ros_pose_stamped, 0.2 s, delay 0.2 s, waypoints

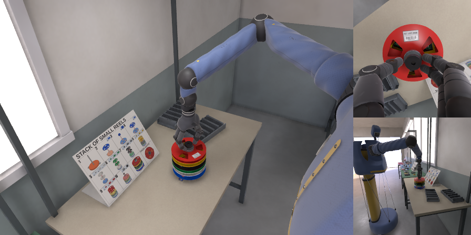R 695 -228 186, 0 1 -100, 53 85 1, 45, tips 0 -34 176, 15 34 178, -15 32 178. Base. Camera 208 611 1040, 45 -68 -58, -85 -52 -4
pose: {position: {x: 0.6954, y: -0.2279, z: 0.1862}, orientation: {x: -0.275, y: -0.961, z: -0.004, w: 0.002}}
gripper: {position: 0.0448}
thumb: {thumb_x: 0.0000, thumb_y: -0.0340, thumb_z: 0.1762}
index: {index_x: 0.0152, index_y: 0.0342, index_z: 0.1781}
middle: {middle_x: -0.0152, middle_y: 0.0324, middle_z: 0.1778}
base: {forward: 0.0000, left: 0.0000, turn_left: 0.000}

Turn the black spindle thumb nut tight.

pose: {position: {x: 0.6951, y: -0.2277, z: 0.1887}, orientation: {x: -0.275, y: -0.961, z: -0.004, w: 0.002}}
gripper: {position: 0.0486}
thumb: {thumb_x: 0.0000, thumb_y: -0.0370, thumb_z: 0.1762}
index: {index_x: 0.0152, index_y: 0.0351, index_z: 0.1783}
middle: {middle_x: -0.0152, middle_y: 0.0354, middle_z: 0.1778}
base: {forward: -0.0001, left: 0.0000, turn_left: 0.000}
